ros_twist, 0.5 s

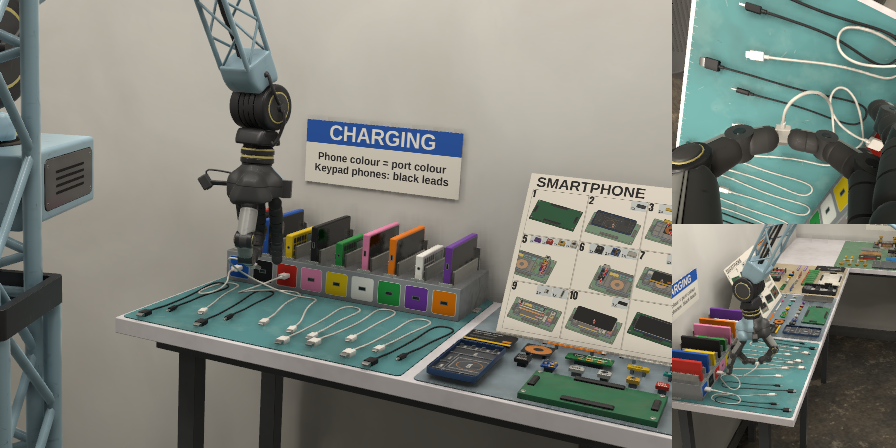R 671 -221 89, -6 2 -100, 100 -1 -6, 8, tips 0 -17 159, 30 95 176, 0 14 160, -30 95 176. Camera -938 -542 495, 97 10 -20, 12 -99 5

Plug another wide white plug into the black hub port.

twist: {linear: {x: 0.091, y: 0.027, z: -0.034}, angular: {x: -0.10, y: -0.32, z: 1.24}}
gripper: {position: 0.000}
thumb: {thumb_x: 0.000, thumb_y: 0.000, thumb_z: 0.000}
index: {index_x: 0.000, index_y: 0.000, index_z: 0.000}
middle: {middle_x: 0.000, middle_y: 0.000, middle_z: 0.000}
ring: {ring_x: 0.000, ring_y: 0.000, ring_z: 0.000}
